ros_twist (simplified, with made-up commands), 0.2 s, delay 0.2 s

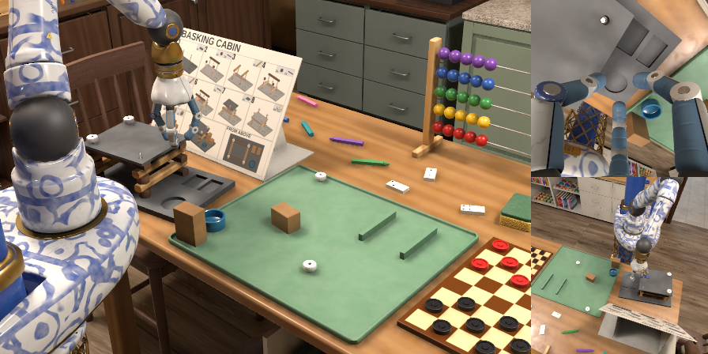R 453 -3 147, 1 1 -100, -14 -99 -1, 36, tips 0 -26 147, 23 13 146, -23 13 147. Base. Camera -786 -801 840, 79 37 -48, 41 -91 -4

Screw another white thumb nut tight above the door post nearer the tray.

twist: {linear: {x: -0.096, y: -0.211, z: -0.027}, angular: {x: -0.03, y: -0.01, z: 0.31}}
gripper: {position: 0.036}
thumb: {thumb_x: 0.000, thumb_y: 0.000, thumb_z: 0.000}
index: {index_x: 0.000, index_y: 0.000, index_z: 0.000}
middle: {middle_x: 0.000, middle_y: 0.000, middle_z: 0.000}
cmd_vel: {linear: {x: 0.000, y: 0.000}, angular: {z: 0.00}}
